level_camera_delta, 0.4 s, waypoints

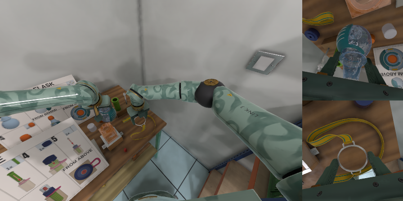R -68 509 348, -1 100 1, 84 0 55, 71. L -259 423 367, -9 89 44, -98 0 -19, 59. Base. Camera 1392, 0 71 71, 100 0 0

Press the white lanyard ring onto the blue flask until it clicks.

R515407511500500500490 L500500500500500500492
